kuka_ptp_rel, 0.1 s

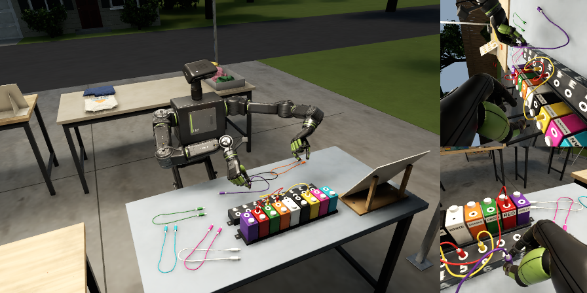R joints 78 14 -77 94 30 -86 126, 593 39 111, 37 48 -80, 78 -62 -1, 2, tips 15 33 124, 16 57 125, 7 45 65, -10 42 58, -22 41 52. L joints 91 50 -71 62 122 -68 -109, 646 290 219, 70 -14 -70, 20 98 0, 13, tips 16 -27 124, 15 -67 125, 6 -43 74, -10 -40 66, -21 -39 59. Torso joints 357. Base. Camera 1576 -479 935, -81 32 -49, 39 92 -4

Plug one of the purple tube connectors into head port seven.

R: PTP_REL {A1 -0.30, A2 -0.88, A3 0.26, A4 -3.17, A5 -1.05, A6 1.71, A7 -0.02}
R: GRIP(0.0)
L: GRIP(12.6)
